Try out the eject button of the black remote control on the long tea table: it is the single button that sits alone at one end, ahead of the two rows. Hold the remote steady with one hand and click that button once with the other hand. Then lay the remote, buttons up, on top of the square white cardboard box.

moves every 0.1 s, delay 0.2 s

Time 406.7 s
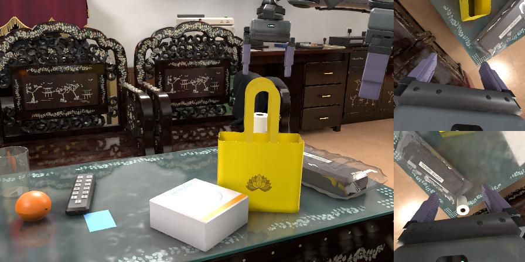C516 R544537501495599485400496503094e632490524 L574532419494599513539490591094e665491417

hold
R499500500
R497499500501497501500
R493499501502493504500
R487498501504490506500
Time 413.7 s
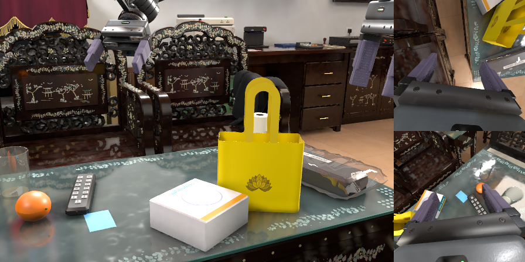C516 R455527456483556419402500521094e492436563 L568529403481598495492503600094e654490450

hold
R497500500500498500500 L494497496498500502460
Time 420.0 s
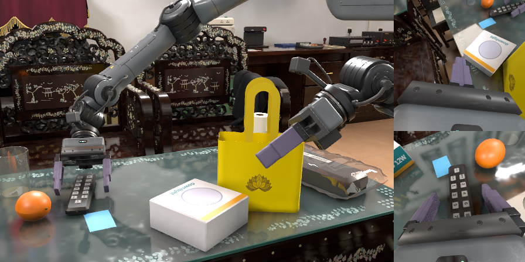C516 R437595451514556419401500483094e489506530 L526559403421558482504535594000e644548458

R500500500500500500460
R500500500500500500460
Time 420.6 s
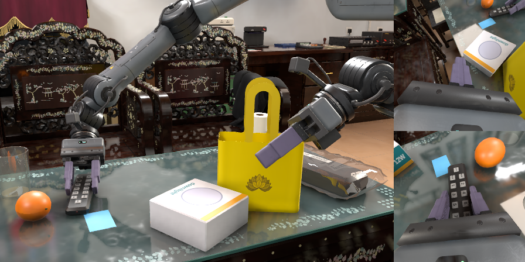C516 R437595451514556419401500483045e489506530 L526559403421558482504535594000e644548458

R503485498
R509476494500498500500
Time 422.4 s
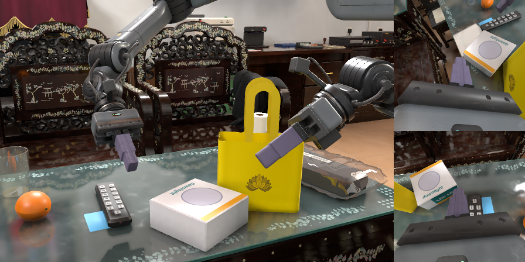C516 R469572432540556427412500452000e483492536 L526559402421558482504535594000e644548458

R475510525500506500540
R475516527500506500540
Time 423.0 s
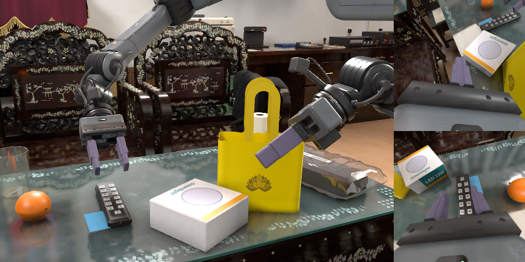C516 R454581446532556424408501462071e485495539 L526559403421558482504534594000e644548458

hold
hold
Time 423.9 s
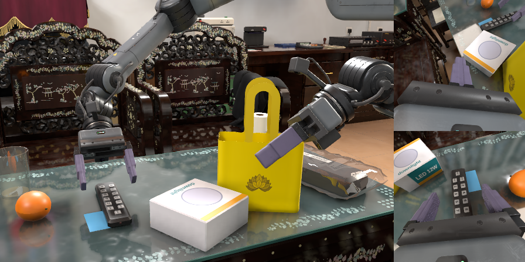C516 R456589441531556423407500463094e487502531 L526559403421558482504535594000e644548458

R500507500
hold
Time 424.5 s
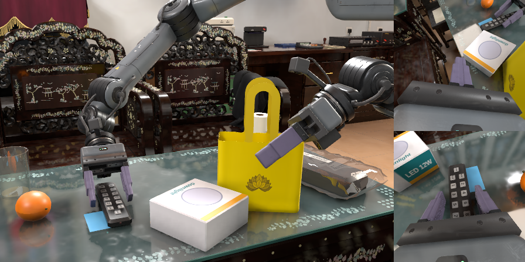C516 R457595439531556423407500463066e488504528 L526559403421558482504535594000e644548458

hold
hold
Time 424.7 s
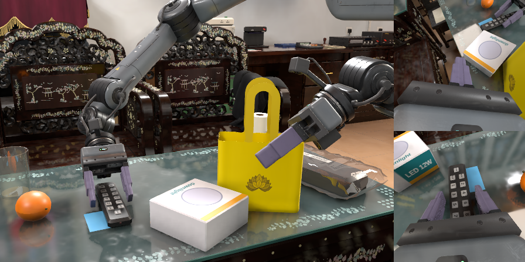C516 R457595439531556423407500463066e488504528 L526559403421558482504535594000e644548458

R500500500500500500460
R500500500500500500460
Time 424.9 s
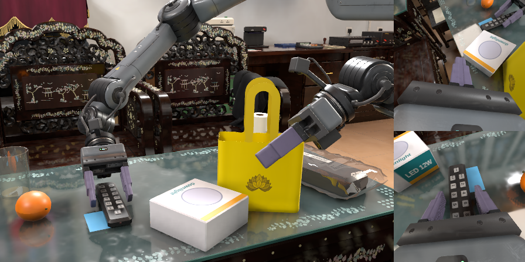C516 R456595439531556423407500463045e488504528 L526559403421558482504534594000e644548458

R500500500500500500490
R500499500500500500490
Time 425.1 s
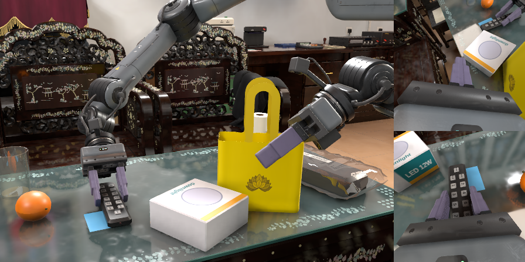C516 R456595439531556423407500463045e488504528 L526559403421558482504534594000e644548458

R500493499500500500490
R501484499
R503473498500499500500
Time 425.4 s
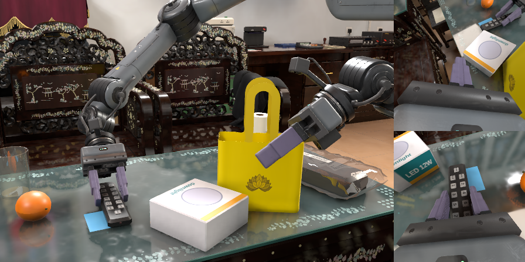C516 R457593439531556423407500463045e488504529 L526559403421558482504535594000e644548458

R507464495500496500500
R515459490500493500500
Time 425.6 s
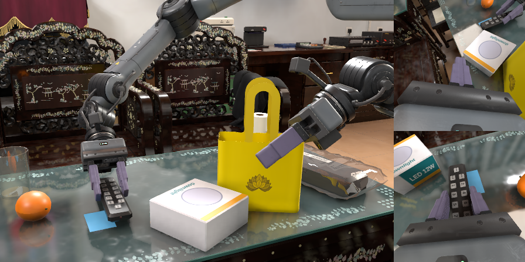C516 R457588439531556423407500463045e486500533 L526559403421558482504534594000e644548458

R523460486500491500500
R530465481500489500500
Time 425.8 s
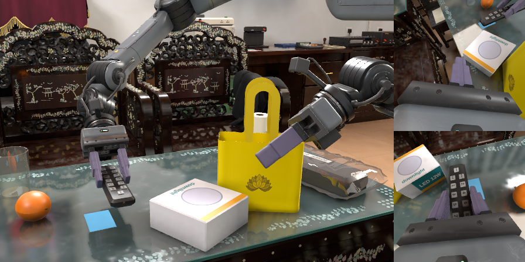C516 R462577436536556425410499457045e484495536 L526559403421558482504534594000e644548458

R535471477500489499500
R540479474500489499500
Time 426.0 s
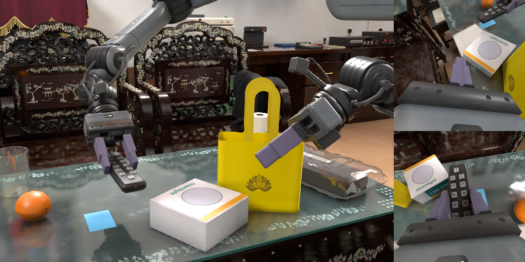C516 R467571433540556428413499451045e483491536 L526559403421558482504534594000e644548458

R542487472500489500500
R542496471499489500500
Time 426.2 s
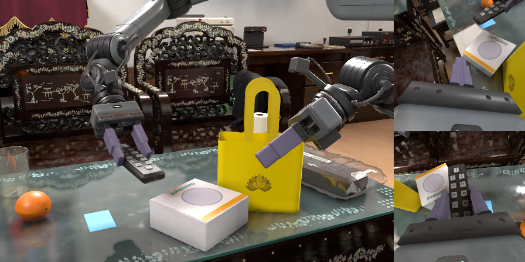C516 R475566428546556431417500444045e482489534 L526559403421558482504534594000e644548458

R541503472500490500500
R537510476500491500500
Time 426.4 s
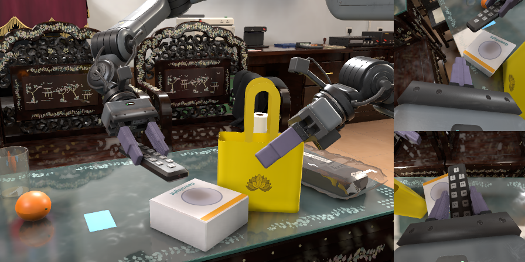C516 R485565421552556435422499437045e482490528 L526559403421558482504535594000e644548458

R531513480500492500500
R522513486500495500500
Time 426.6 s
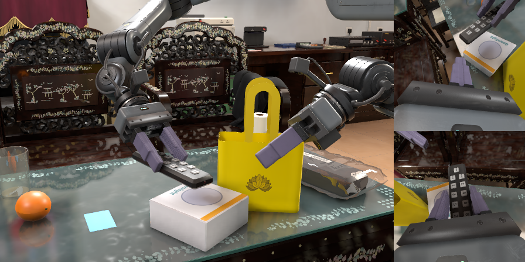C516 R495568415557556440428499431045e483492522 L526559402421558482504535594000e644548458

R514510490
R506506496
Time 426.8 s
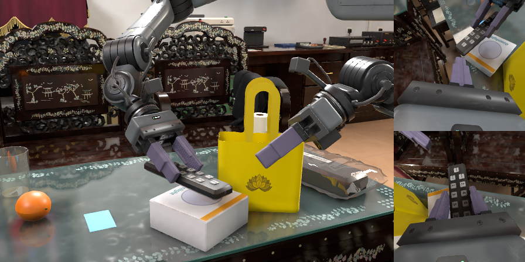C516 R499570412559556442430499429045e484493517 L526559402421558482504535594000e644548458

hold
hold
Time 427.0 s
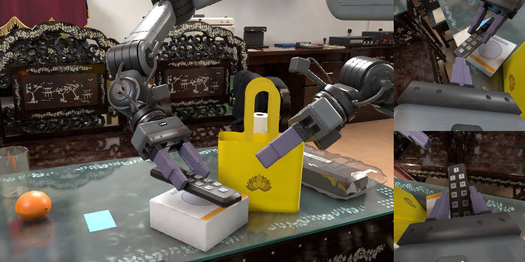C516 R500572411559556442430499429045e485494516 L526559403421558482504535594000e644548458

R500500500
L499500500
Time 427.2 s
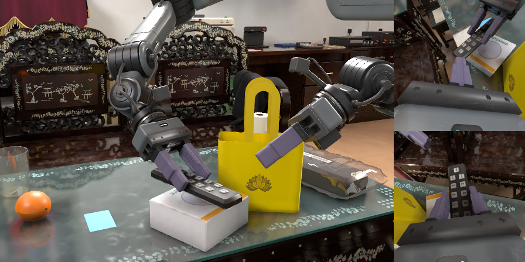C516 R500572411559556442430499429045e484494516 L526559403421558482504535594000e644548458

L493500498
L484501497
L475502495e486497481
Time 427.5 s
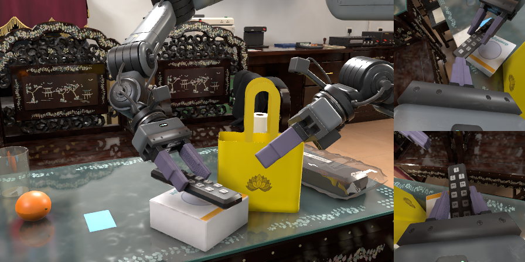C516 R501572411559556442430499429045e485495516 L525559402421558482504534594000e643548457

L470503494e485495472
L472507493e484494476
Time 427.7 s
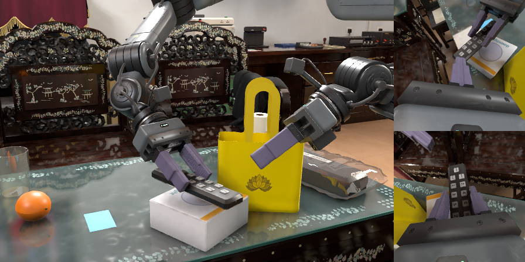C516 R501572411559556442430499429045e485495516 L521559402421558482504534594000e640547453

L477511494e486494481
L486513498e493497487
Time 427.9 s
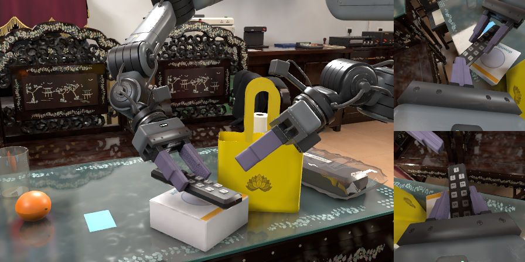C516 R500572411559556442430499429045e485494516 L513561400421559482504535594000e637545448

L495514500e499499494
L500514500
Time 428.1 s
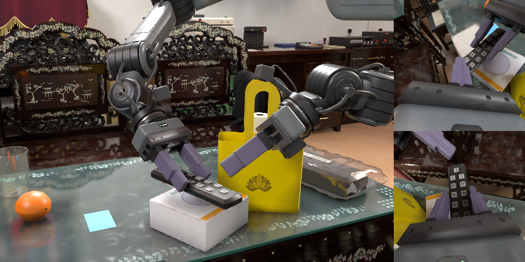C516 R500572411559556442430499429045e485495516 L510563399421559482504535594000e635545444

L501511499
L500508500
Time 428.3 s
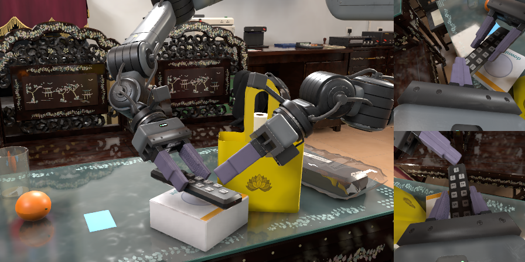C516 R500572411559556442430499429045e485494516 L509566399421559482504534594000e635545444

L500504500
L500503500
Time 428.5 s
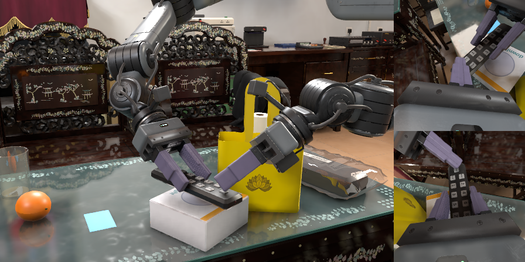C516 R500572411558557442430499429045e485494516 L509568399421558482504535594000e635545444

L500501500
L500495500
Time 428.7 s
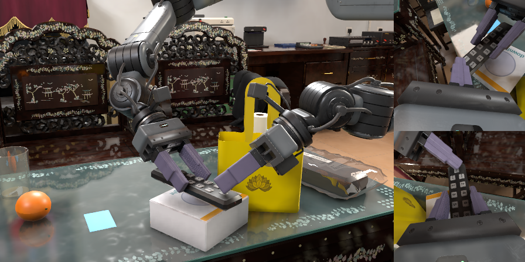C516 R500572411558557442430499429045e485494516 L509568399421558482504535594000e636545444

R500498501 L501489500
R500499506 L504482501
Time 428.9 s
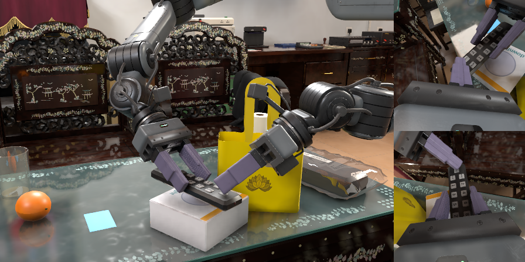C516 R500572411558557442430499429045e485494516 L509568399421558482504535594000e635545444

R500500512500500499500 L510477502
R500506516 L520476505
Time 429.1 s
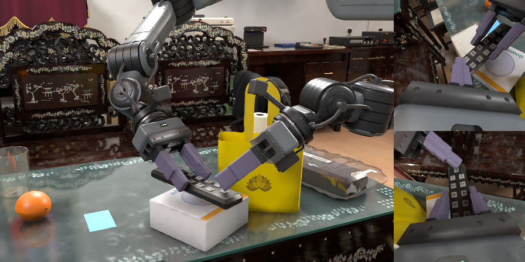C516 R501571412559556442430499429045e484494517 L510564399421558482504535594000e635545445

R501512516 L529478508e513506523
R502516510 L533484507e514505526
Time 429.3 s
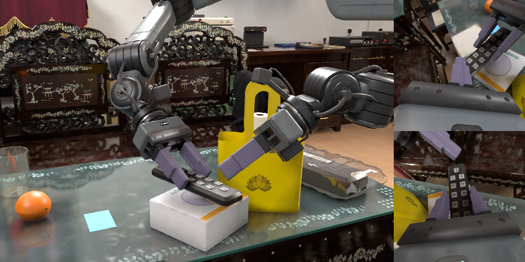C516 R500572416559556442430500429045e484494520 L514558400421558482504535594000e638546447

R501517505 L530489506
R500513500 L522492504
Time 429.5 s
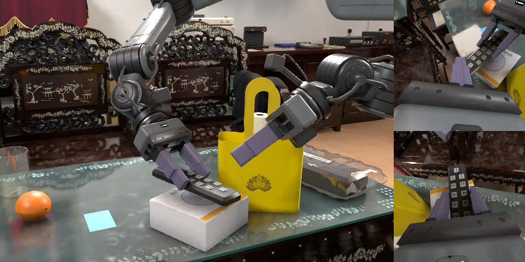C516 R501576418559556442430500429045e484496521 L522555402421558482504534594000e641547453

R499508499500500500518 L515495502
R499504500 L507498502
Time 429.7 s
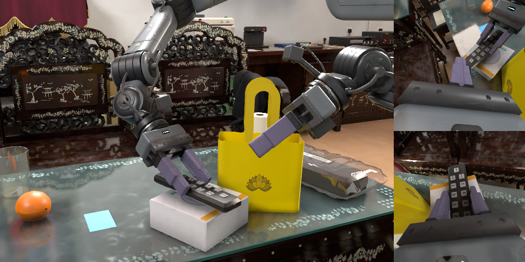C516 R501579419559556442430500429045e485497520 L526553403421558482504535594000e644548457

hold
hold
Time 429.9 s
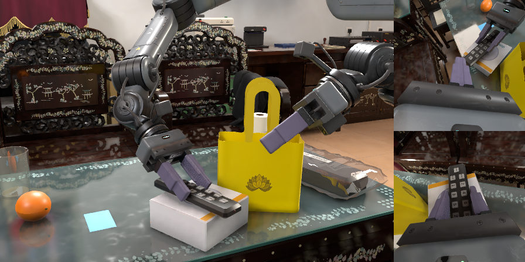C516 R501580418559556442430500429045e485498520 L529552403421558482504535594000e645548458

hold
hold
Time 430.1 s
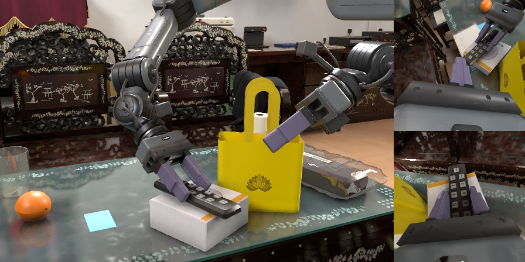C516 R501580418559556442430500429058e485498520 L529552404421558482504534594000e645548458

R500499500 L500500499500500500540
R500492500 L500500500500500500540
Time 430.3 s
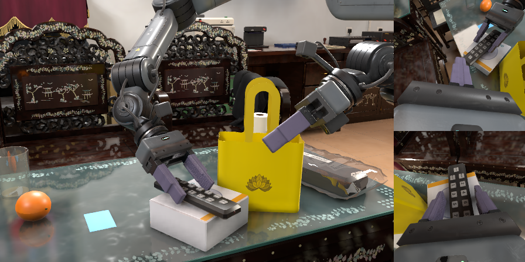C516 R501580418559556442430500429063e485498520 L529552403421558482504535594000e645548458

R498483501 L500500500500500500540
R493473506 L500500500500500500540
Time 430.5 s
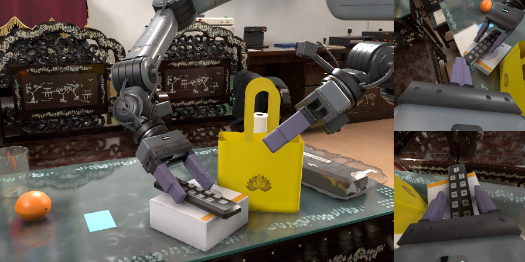C516 R501578418559556442430500429063e485497520 L529552403421558482504535594000e645548458

R488467512500500500530 L499500500500500500540
R483466517 L499500501500500500540
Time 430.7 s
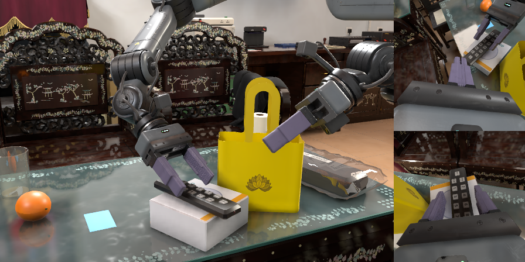C516 R499571420559556442430500429063e484494523 L529552403421558482504535594024e645548458

R481470519 L500500501500500500540
R483479516 L500500500500500500540
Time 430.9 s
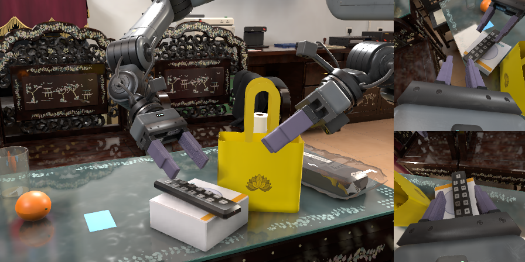C516 R495564424559556442430500429064e482490528 L529552404421558482504535594052e645548458

R488487512 L500500499500500500535
R494494506
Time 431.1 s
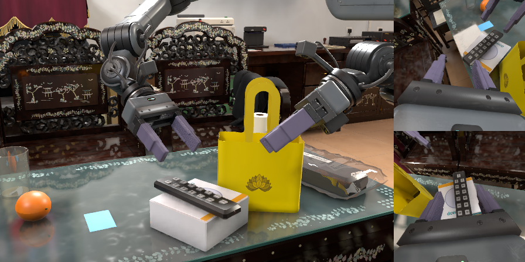C516 R492560427559556442430500429086e481486532 L529552404421558482504534594074e645548458

hold
hold
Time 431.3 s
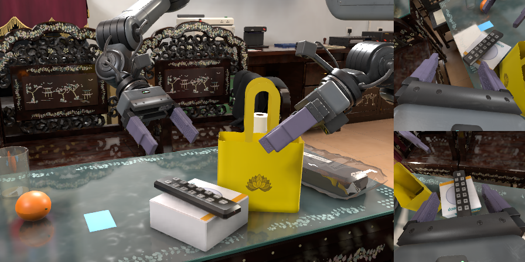C516 R490559429559556442430500429093e481485533 L529552403421558482504534594094e644548458

hold
hold
